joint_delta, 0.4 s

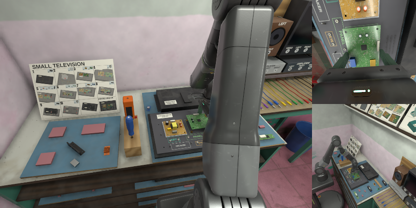R joints 14 42 99 0 39 -103, 471 -168 71, 0 0 -100, 100 -2 0, 93. Torso joints 474. Base. Camera -10 163 637, 74 -14 -66, -18 -98 0

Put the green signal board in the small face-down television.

R498500501500499503490 B500500500
